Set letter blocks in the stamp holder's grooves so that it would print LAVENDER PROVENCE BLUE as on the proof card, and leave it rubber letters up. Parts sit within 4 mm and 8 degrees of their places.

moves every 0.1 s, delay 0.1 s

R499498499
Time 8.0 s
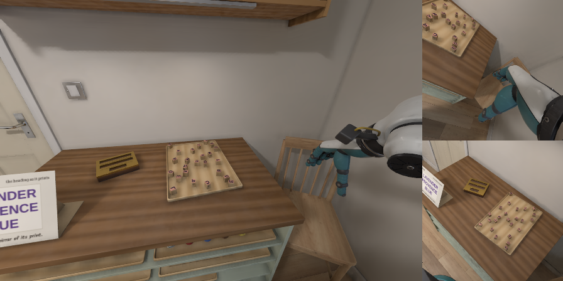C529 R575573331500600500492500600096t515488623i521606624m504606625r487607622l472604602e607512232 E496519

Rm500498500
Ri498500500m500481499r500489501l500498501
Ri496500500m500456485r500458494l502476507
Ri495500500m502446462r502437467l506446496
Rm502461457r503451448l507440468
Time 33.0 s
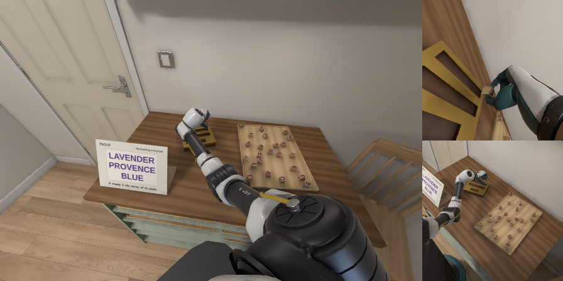C545 R491638424544585530474480594009t516530624i516563625m507545563r490542556l478542551e509612314 E460542

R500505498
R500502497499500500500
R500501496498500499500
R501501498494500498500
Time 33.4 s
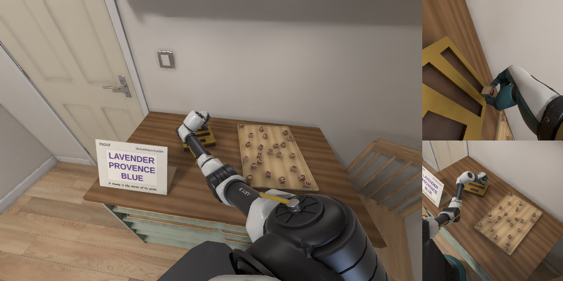C545 R491642424544585529474481595009t516530624i516563625m507545563r490542556l478542551e509612314 E460542

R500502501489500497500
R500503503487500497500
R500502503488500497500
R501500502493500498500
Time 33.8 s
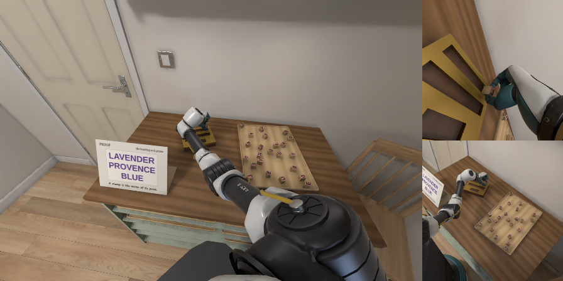C545 R492644424547586518474495596009t516531624i516564626m507545563r490542556l478542551e504605319 E460542

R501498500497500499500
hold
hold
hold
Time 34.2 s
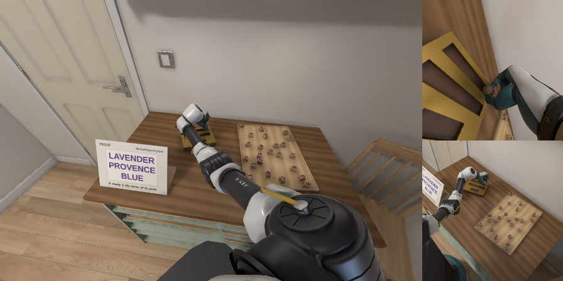C545 R492644424548587514474500596009t516531624i516564626m507545563r490542556l478542551e503603320 E460542

Rt502509498i501491498
Rt500501500i500499500
Rt500498500i500502500
Rt500496500i500504500
Rt500496500i500504500
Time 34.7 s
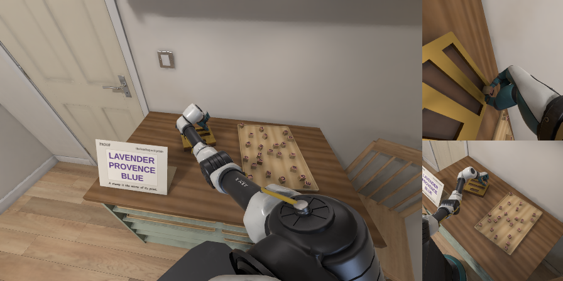C545 R492644425548587514474500596012t516528625i516566626m507545563r490542556l478542551e503603320 E460542

Rm500500501r500500501
Rm500499505r500498503l500500503
Rt499499500m500500506r500498506l500499503
Ri499500499m500500506r500499504l501498506
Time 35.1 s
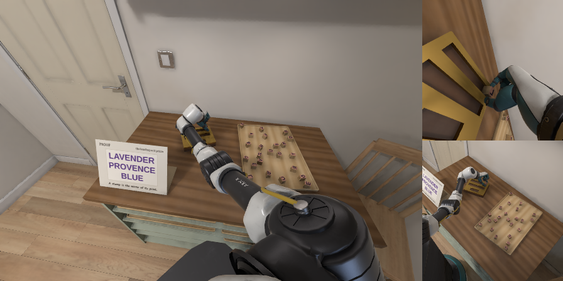C545 R492644425548587514474499596017t516525625i516569626m507544566r490541558l478542553e503603320 E460542

Rm500500506l500499503
R500494498r500500502l500500503
R500488498m500500503l500500502
R500480498r500500502
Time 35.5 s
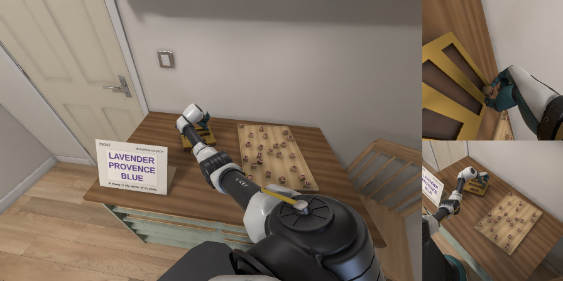C545 R492643424548587514474499596017t515525625i515569625m507544573r490540562l478540557e503603320 E460542

R502474498500502500500i500499500r500500502
R506473498500505502500i500501500r500500502l500499501
R513478498499511504500r500500502
R522485497499517507500
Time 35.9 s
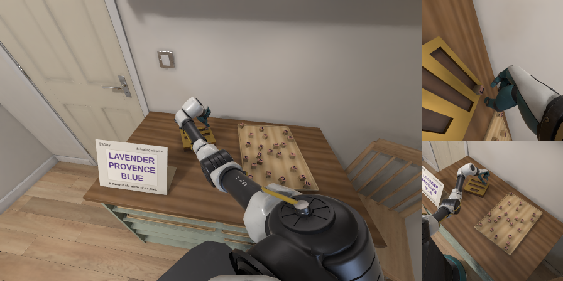C545 R493635424547587512477499597017t515525625i515570625m507544574r490540565l478539559e504602321 E460542

R529491496499523510500l501500501
R534495495500526511500i500499500
R536497494501529512500
R537498493502530512500
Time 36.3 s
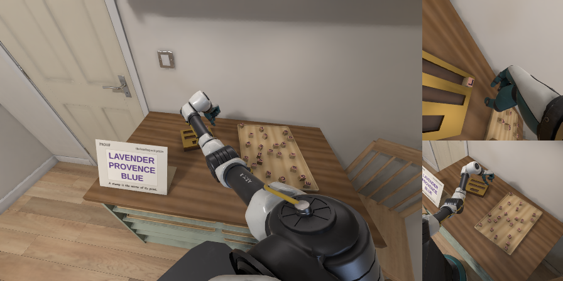C545 R504632423537593498508499600017t515525625i515570625m507544574r490540566l479539560e508600324 E460542

R538499493503531512500
R539499493504530512500
R538500492505530511500
R538500492507530510500
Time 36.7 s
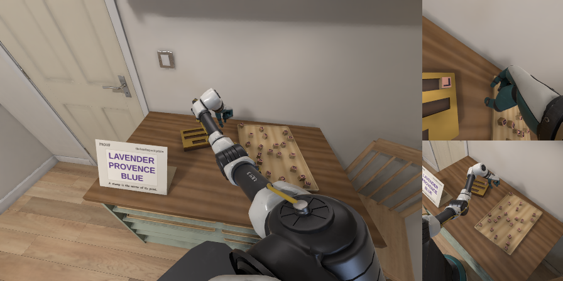C545 R519633420516598491551499586017t515525625i515570625m507544574r490540566l479539560e518600326 E460542

R538502491508531510500
R538502492509530509500
R538504491509530508500
R538505491510530507500
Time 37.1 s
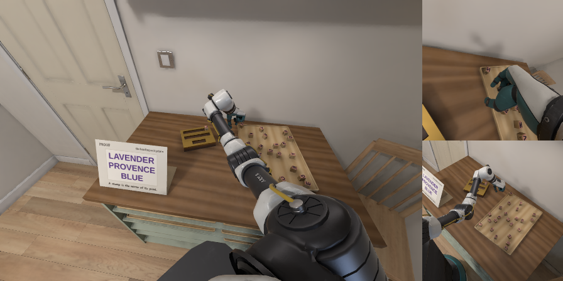C545 R532635418503600497578499563017t515525625i515570625m507544574r490540566l479539560e525602325 E460542

R537506490511531506500
R536506490512531505500
R534506491512529504500
R532506491511527502500
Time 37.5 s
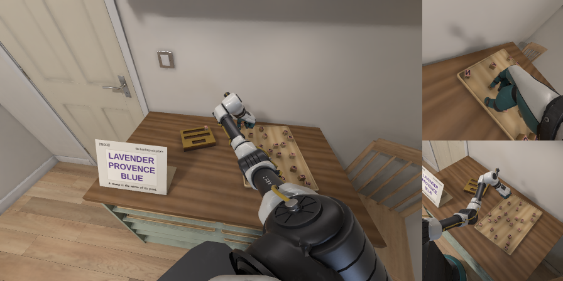C545 R545638415497599512596500527017t515525625i515570625m507544574r490540566l479539560e534604324 E460542

R528505492509524501500
R522504493507519500500
R515502495505513500500
R508501496504508500500
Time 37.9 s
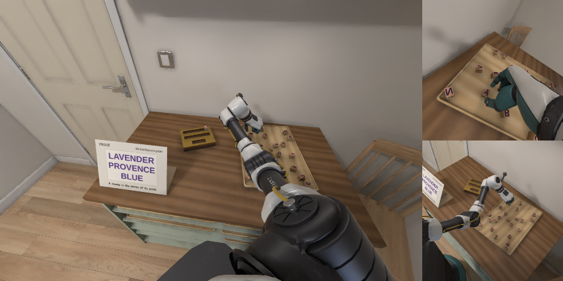C545 R556640414501597524600500498017t515525625i515570625m507544574r490540566l479539560e539605323 E460542

hold
hold
R500498499
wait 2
R499502498500499500500
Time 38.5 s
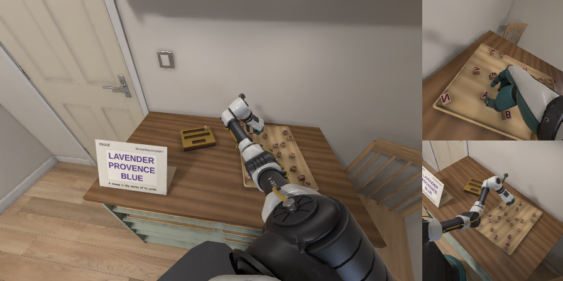C545 R557641414502596526600500493017t515525625i515570625m507544574r490540566l479539560e540605322 E460542

R499507498500498500500
R499511499
R499512500
R499511501
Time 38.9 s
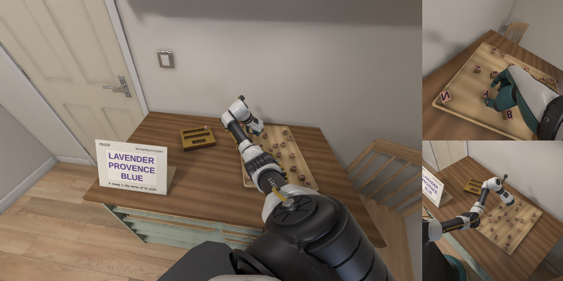C545 R557644414502597526600500494017t515525625i515570625m507544574r490540566l479539560e540606322 E460542

R500509501t500506499i500496500
R501505501500500500500
R500502500t500505500i500496500
R500500499t500503500i500496500
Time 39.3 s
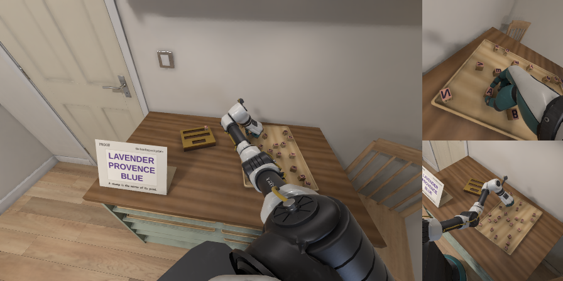C545 R557648415502597526600500494011t515529624i515567625m507544574r490540566l479539560e538605322 E460542

Rt500501499i500497499
Rt501508497i501491497m500500498r500500498l500500498
Rt501515496i502486496m500500497r500500497
Rt501516495i502486496m500500497r500500497l501500497
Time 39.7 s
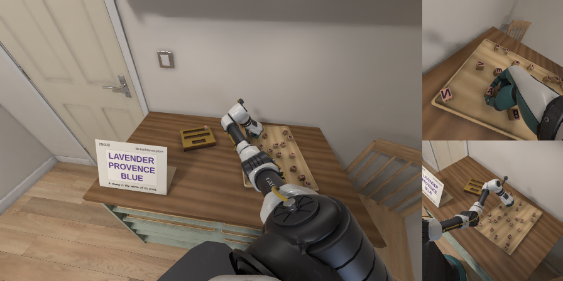C545 R557649415501597526600500494010t515529624i515565625m507544573r490540565l479539559e537605322 E460542

Ri502486496m500500497r500500497
Rt501516495i502485495m500500497r500500497l501500497
R500493498m500500497r500500497
R500485498m500500497r500500497l500500498
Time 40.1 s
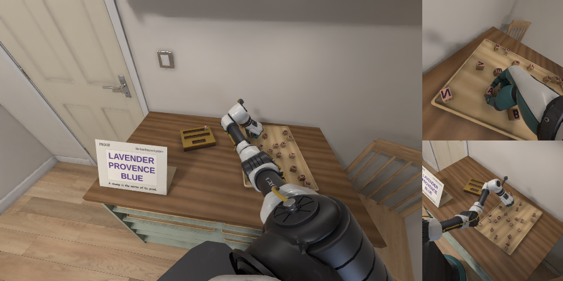C545 R557649415501597526600500494008t515531624i515564625m507544569r490540561l479539556e537605322 E460542

R499474499500499500500m500500497r500501497l500500498
R498466499500498500500
R492465499500494499500m500500497r499501498l500501498
R485470499500488499500
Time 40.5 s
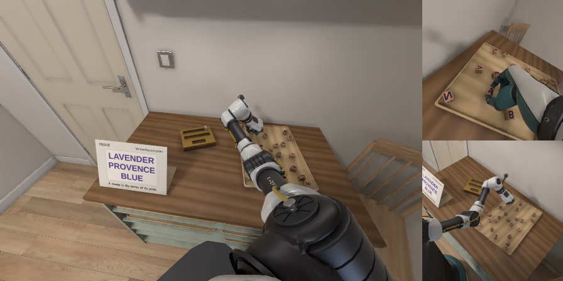C545 R557641415501597526600500496008t515531624i515564625m507544566r491541558l479539553e539604323 E460542

R476479501500481498500
R469486502501475497500m499501499r500501499l500501499
R462492503501471497500
R458494503501468497500
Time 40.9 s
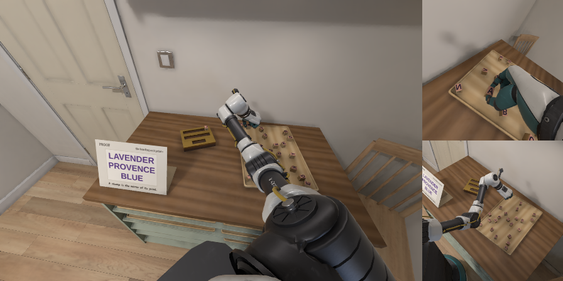C545 R547632416497597526597497522009t515531624i515564625m506545563r490542556l478541552e541608320 E460542

R457494503501467497500
R457494503502466497500
R457496503502466498500
R457497503503466498500
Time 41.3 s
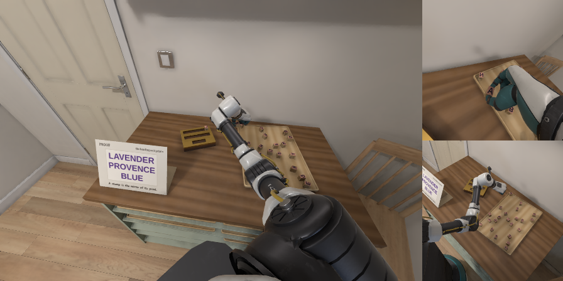C545 R532631417491597525582493557009t515531624i515564625m506545563r490542556l478541551e541611317 E460542

R458498503503467498500
R458499504503467498500
R458500504503466499500
R457501504504466500500
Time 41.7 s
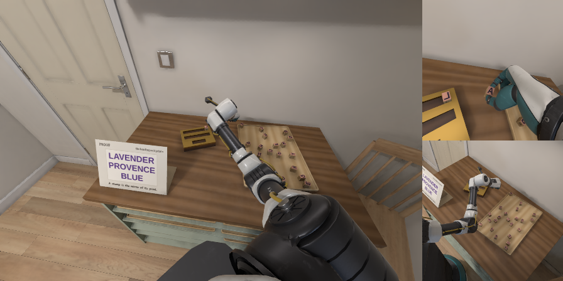C545 R514631419483596521544488589009t515531624i515564625m506545563r490542556l478541551e539613315 E460542

R457501504504466500500
R459502504504468500500
R462502503503470500500
R467502502503474501500
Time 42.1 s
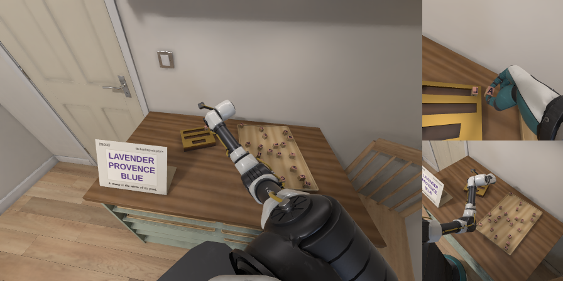C545 R499632421476596517507484598009t515531624i515564625m506545563r490542556l478541551e537613316 E460542

R474501502502479501500
R482500501502485501500
R489499500501491501500
hold
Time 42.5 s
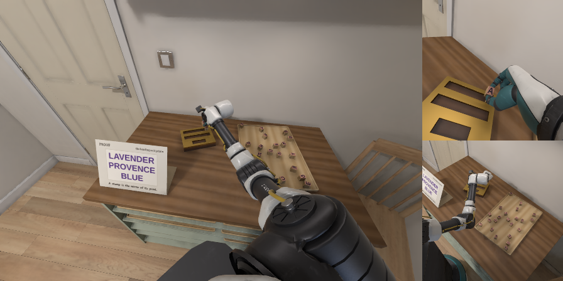C545 R488634422472595512478481596009t515531624i515564625m506545563r490542556l478541551e534611318 E460542

hold
hold
R501506500
R502514501501500501500
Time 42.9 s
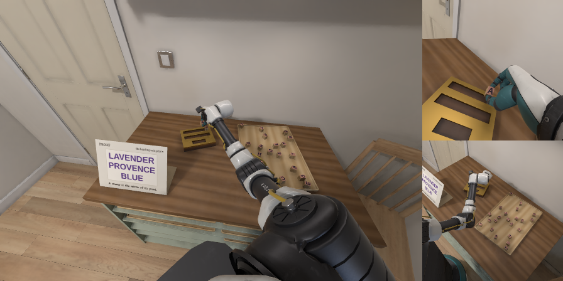C545 R487634422470595512475481595009t515531624i515564625m506545563r490542556l478541551e533610319 E460542

R502518500
R502515499
R501509498
R500506498
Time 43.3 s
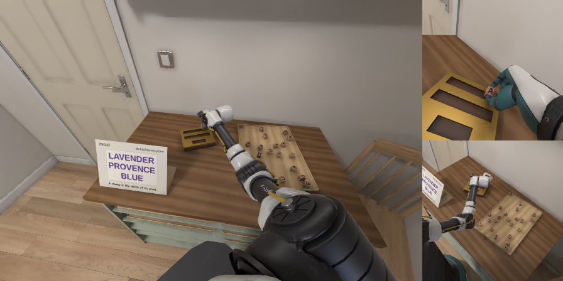C545 R488640423470594512475480595009t515531624i515564625m506545563r490542556l478541551e533612318 E460542

R500502497499501500500
R500501497497501499500
R501501499493500498500
R500502502490500497500
